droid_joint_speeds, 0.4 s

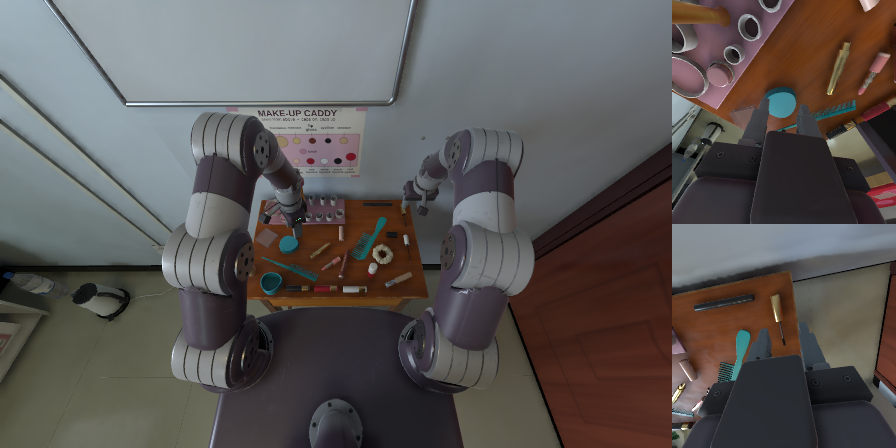R joints 10 39 24 81 6 24 -16, 543 -269 853, 20 0 -98, 1 -100 0, 41. L joints -9 39 13 102 -4 30 -45, 440 138 854, -6 4 -100, -84 -55 3, 41. Torso joints 686. Base. Head 0 57. Camera 13 -1 1548, 54 0 -84, 0 -100 0

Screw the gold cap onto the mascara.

[-0.06, 0.34, -0.05, -0.31, 0.02, -0.07, 0.04, 0.56, -0.18, 0.00, 0.05, -0.03, -0.07, 0.08, 1.84, 0.56, 0.000, 0.000, 0.000, 0.000, 0.00, 0.00]
